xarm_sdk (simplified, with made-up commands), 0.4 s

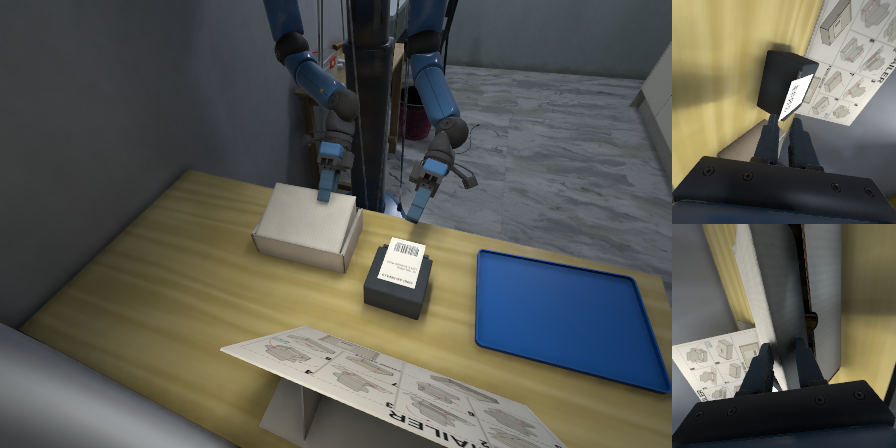R 512 62 110, 74 -1 -67, -67 0 -74, 31. L 514 274 104, 87 -20 -44, 46 8 88, 18. Base. Camera 1019 301 635, -61 -27 -75, -32 94 -7
right.set_servo_cartesian([512.0, 62.1, 110.4, -132.1, -0.2, -90.3])
right.set_gripper_position(278)
left.set_servo_cartesian([514.1, 273.9, 104.3, 116.5, 9.6, 81.6])
left.set_gripper_position(160)
base.move(0.0, 0.0, 0.0)

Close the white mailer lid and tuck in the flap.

right.set_servo_cartesian([509.9, 62.5, 103.7, -130.0, -0.1, -90.3])
right.set_gripper_position(269)
left.set_servo_cartesian([516.9, 277.7, 104.7, 114.7, 4.0, 77.9])
